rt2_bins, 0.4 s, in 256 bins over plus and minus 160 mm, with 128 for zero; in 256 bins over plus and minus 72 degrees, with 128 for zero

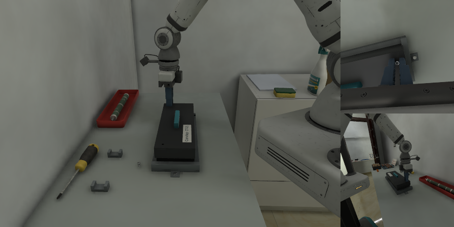R 437 349 81, 0 0 -100, 81 -58 0, 8. Base. Camera -323 661 422, 84 -35 -43, -39 -92 -2

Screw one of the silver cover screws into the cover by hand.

0 128 128 129 128 128 128 209 128 128 128
